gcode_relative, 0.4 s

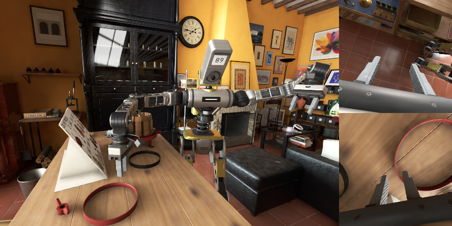R 527 -462 72, 0 0 -100, 98 -17 0, 30. L 404 333 306, 20 -43 -88, -91 -42 0, 62. Base. Camera 1102 -297 425, -98 3 -20, 3 100 2

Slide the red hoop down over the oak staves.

T1 G91 G1 X-0.1 Y-0.1 Z-12.4
T2 G91 G1 X0.5 Y-0.1 Z0.0
